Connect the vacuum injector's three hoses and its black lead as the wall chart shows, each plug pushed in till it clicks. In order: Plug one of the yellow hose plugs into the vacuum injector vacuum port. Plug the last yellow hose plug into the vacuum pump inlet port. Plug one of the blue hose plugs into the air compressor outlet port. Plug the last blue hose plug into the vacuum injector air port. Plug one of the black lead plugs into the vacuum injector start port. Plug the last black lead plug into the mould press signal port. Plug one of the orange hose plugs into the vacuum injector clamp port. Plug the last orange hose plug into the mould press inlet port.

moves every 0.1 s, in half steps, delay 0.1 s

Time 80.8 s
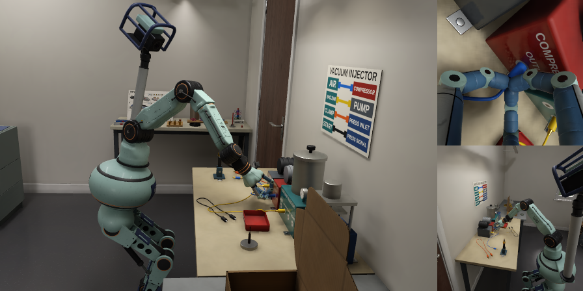C514 R561644606569573502539466414008t500487632i509505630m490507631e468538647

R482480501t500497501m496502501
R470464503502500498500
R466458513500488498500m501500500
R469460523498474500500
R477470529498464502500
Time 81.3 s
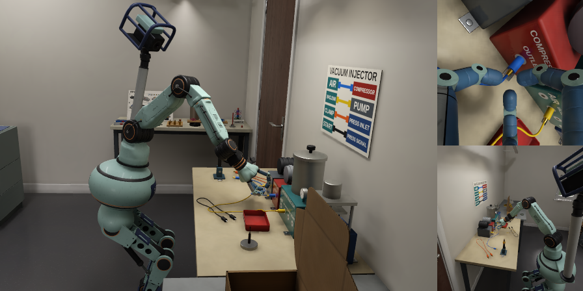C514 R554636608569572506543465417021t500481633i515509633m484509632e462531649

R485480530500462502500
R491486530500462502500
R493488532500460502500
R493488532500460502500
R491490532500462502500
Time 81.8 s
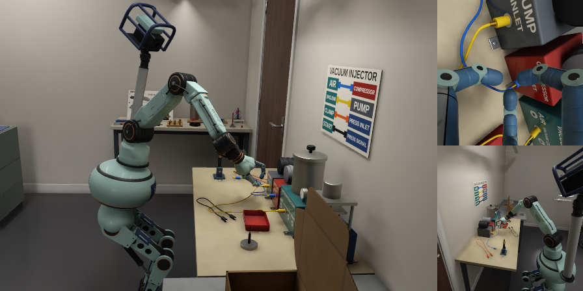C514 R550631616563573526568465435020t500481633i515509633m484509632e461531647

R493488532500462502500
R493488532498462502500
R493490532498462502500
R493490534500462502500
R493490534500462502500
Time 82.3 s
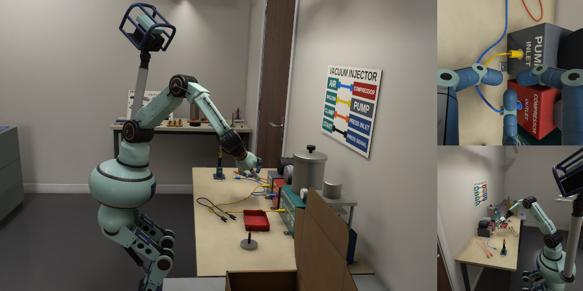C514 R547627626547574548588466467020t500481633i515509633m484509632e464534646

R495490534500460502500
R495490534498460502500
R495492536498462502500
R495492538500462500500
R495494536500462500500
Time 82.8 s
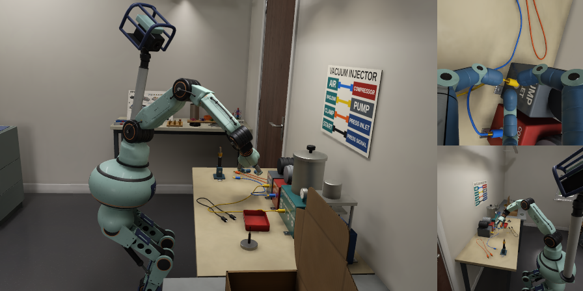C514 R545625635528576559594467498020t500481633i515509633m484509632e467537647

R495496536500462500500
R495496538498462502500
R497496538498462502500
R497496538500462500500
R497498538500462500500
